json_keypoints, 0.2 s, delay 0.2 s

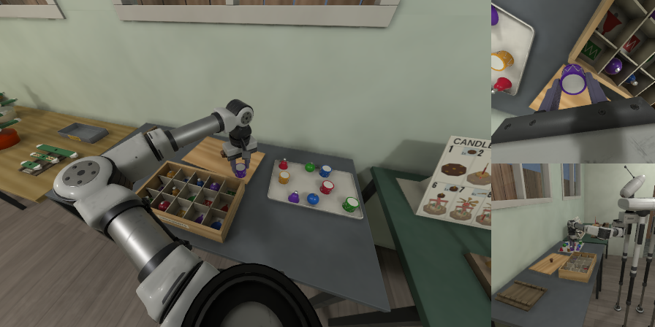R 690 60 132, 0 0 -100, -53 85 1, 44. Base. Camera 252 6 583, 71 5 -70, 8 -100 0
{"arm": {"points": [690.7, 59.1, 252.0, 707.2, 32.7, 131.8, 673.5, 86.6, 132.2]}, "base": [0.0, 0.0, 0.000]}

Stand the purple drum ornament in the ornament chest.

{"arm": {"points": [677.2, 160.7, 251.6, 692.1, 135.6, 131.4, 659.5, 186.6, 131.9]}, "base": [0.0, -0.1, 0.000]}
